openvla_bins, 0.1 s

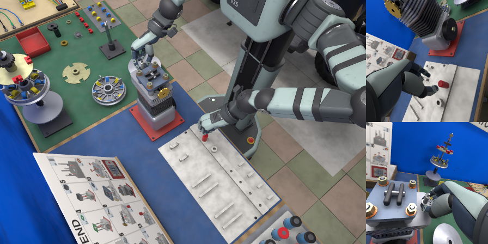R -128 -176 842, 1 85 52, -100 6 -7, 0, tips 4 32 102, 14 51 105, 5 37 53, -9 35 47. L 85 24 892, -4 48 88, 99 -9 10, 16, tips 13 -20 104, 13 -59 106, 5 -37 63, -8 -34 55. Base. Camera 880, 4 -48 -88

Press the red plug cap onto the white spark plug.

128 128 128 128 128 128 0 129 128 128 128 128 128 128 128 128 128 128 128 128 128 128 128 128 128 49 128 128 128 128 128 128 128 128 128 128 128 128 128 128 128
